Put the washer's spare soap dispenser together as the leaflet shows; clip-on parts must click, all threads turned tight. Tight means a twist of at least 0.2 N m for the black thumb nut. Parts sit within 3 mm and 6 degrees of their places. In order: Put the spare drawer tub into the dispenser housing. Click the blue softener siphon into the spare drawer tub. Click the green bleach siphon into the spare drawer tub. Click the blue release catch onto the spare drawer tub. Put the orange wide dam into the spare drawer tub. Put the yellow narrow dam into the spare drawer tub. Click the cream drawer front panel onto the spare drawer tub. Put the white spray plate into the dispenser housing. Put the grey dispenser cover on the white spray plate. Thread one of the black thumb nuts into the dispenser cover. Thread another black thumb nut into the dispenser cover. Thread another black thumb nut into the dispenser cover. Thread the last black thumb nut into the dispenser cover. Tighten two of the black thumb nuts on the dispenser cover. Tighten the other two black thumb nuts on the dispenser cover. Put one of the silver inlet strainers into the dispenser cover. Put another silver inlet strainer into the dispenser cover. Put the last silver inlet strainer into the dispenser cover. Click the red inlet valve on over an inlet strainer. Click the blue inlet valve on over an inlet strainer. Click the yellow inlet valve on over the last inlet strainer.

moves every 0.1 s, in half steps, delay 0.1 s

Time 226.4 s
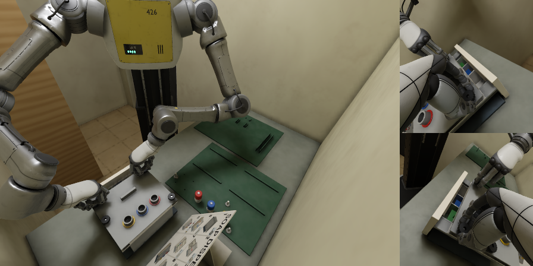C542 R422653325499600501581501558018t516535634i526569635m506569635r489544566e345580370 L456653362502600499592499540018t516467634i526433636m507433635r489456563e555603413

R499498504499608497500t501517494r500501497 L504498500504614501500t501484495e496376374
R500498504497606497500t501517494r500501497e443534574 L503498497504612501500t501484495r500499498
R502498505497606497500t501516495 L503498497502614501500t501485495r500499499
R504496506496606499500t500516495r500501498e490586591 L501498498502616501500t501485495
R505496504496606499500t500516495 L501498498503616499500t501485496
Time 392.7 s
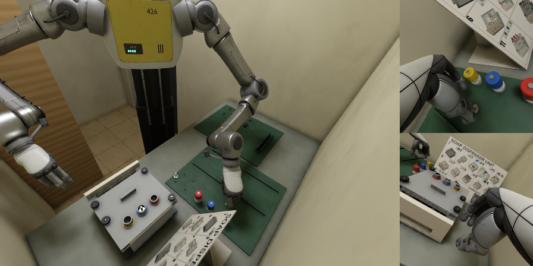C542 R396640339522598499574483435034t515526634i525576635m506575635r489543571e306568413 L542671342500600501481499598009t517467622i518430623m507453580r489457571e574605447

L515512506
L504502501
hold
hold
L499504504
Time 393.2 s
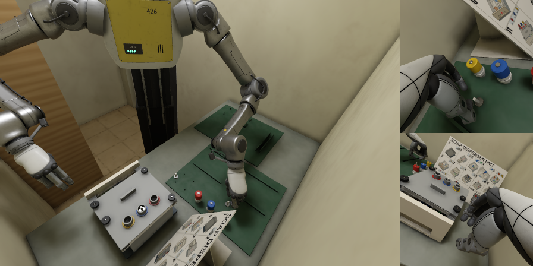C542 R396641338522598499574483435034t515526634i525576635m506575635r489543571e306569413 L544673343501600500481500598009t517467622i518430623m507453580r489457571e574605448

L499512504
L499524504
L499532502498500499500
L499530502
L501518503
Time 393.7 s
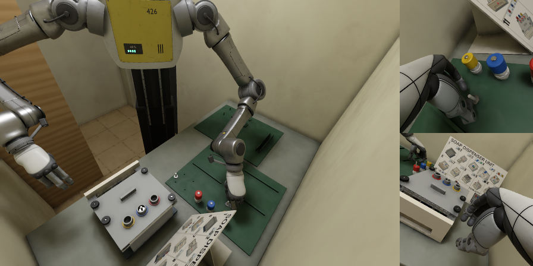C542 R396641338522598499574483435034t515526634i525576635m506575635r489543571e306569413 L544679343501600500481500598009t517467622i518430623m507453580r489457571e571608448

L501508503
hold
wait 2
Lt500497500i500503500
Lt501496500i501504500
Lt501495500i501505500
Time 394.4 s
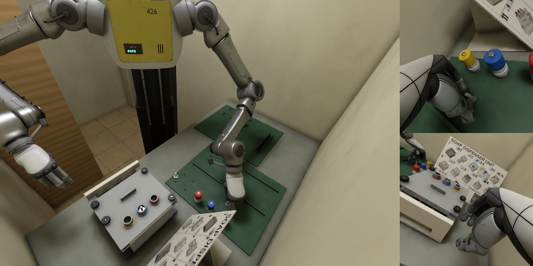C542 R396641338522598499574483435034t515526634i525576635m506575635r489543571e306569413 L544680343501600500481500598006t517465622i518433623m507453580r489457571e571609448

Lt501495500i501505500
Lt501496500i500505500
Lt501496500i500505500
Lt501496500i500505500
Lt500500501i500501500
